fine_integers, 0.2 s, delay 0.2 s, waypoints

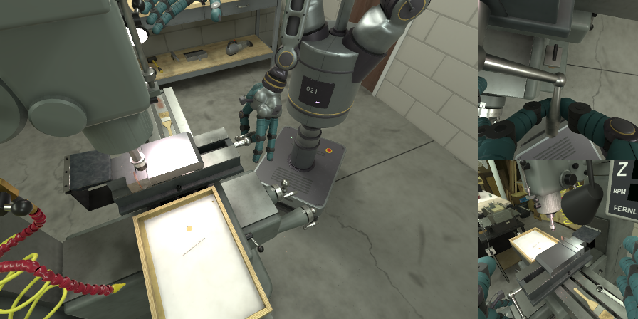R 538 -412 1366, 92 26 -28, 24 -96 -13, 202, tips 0 -119 232, 37 116 235, 0 116 235, -37 116 235. L 549 -168 949, 32 -26 -91, -49 -87 7, 0, tips 0 11 229, 37 -125 232, 0 -11 235, -37 -132 230. Camera 1185 169 1671, -54 -32 -77, -49 87 -2
53779,-41234,136595,-23272,-1681,-17170,20170,0,-11903,23208,3685,11634,23473,0,11634,23473,-3685,11634,23473,54896,-16784,94911,28184,-7149,5766,0,0,1142,22923,3685,-12481,23218,0,-1081,23452,-3685,-13185,23048

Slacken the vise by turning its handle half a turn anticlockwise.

53769,-41163,136575,-23290,-1688,-17173,20170,0,-11900,23209,3685,11633,23473,0,11633,23473,-3685,11633,23473,53773,-18160,102204,27554,-6809,5168,0,0,-251,22301,3685,-12379,23283,0,1604,22067,-3685,-14099,22464
